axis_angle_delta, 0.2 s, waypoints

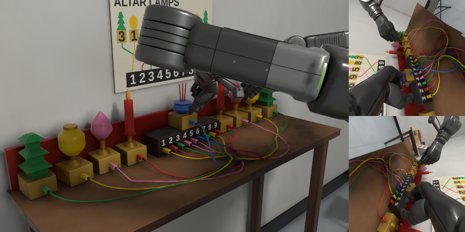R 545 -185 168, 55 -2 -84, 1 100 -2, 8, tips 15 30 124, 15 64 125, 6 43 74, -10 40 66, -22 39 59. L 537 96 180, 56 16 -82, -27 96 0, 9, tips 14 -30 124, 15 -64 126, 7 -44 71, -10 -40 65, -22 -39 59. Base. Camera -154 809 469, 70 -64 -30, -68 -74 -1

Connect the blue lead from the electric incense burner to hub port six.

right position: -1.8 0.0 3.7; rotation: -0.02 -0.14 -0.99 12.8; gripper: 0.8; thumb: 0.0 0.0 0.0; index: 0.0 -0.1 0.0; middle: 0.0 0.0 0.0; ring: 0.0 0.0 0.0; little: 0.0 0.0 0.0
left position: -2.0 3.1 3.4; rotation: 0.13 -0.12 0.98 8.6; gripper: 0.9; thumb: 0.0 0.0 0.0; index: 0.0 0.0 0.0; middle: -0.1 0.0 0.2; ring: 0.0 0.0 0.1; little: 0.0 0.0 0.0
base: 0.0 0.0 0.0
